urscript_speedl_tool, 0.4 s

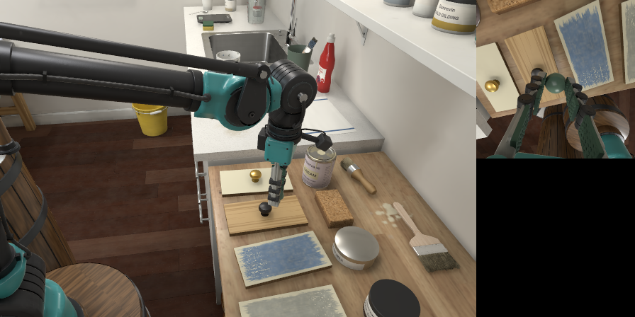R 89 503 524, 0 100 1, -33 1 -94, 32. Camera 599, 0 62 79, 100 -1 0

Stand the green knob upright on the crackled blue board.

speedl(in_tool([0.081, 0.149, 0.115, 0.00, 0.00, 0.00]), a=5)
rq_move(206)
